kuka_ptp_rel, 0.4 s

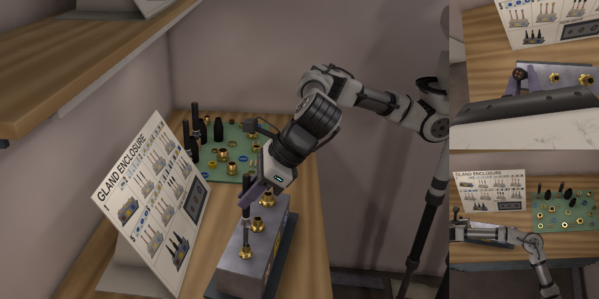R joints -16 110 -86 76 -105 94 80, 684 503 237, 55 9 -83, 17 -98 1, 15. Torso joints 627. Base. Camera 563 1127 708, 22 -84 -49, -97 -24 -1

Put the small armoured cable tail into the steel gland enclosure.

PTP_REL {A1 0.19, A2 -0.18, A3 -0.08, A4 1.15, A5 -0.09, A6 0.09, A7 0.97}
GRIP(0.0)
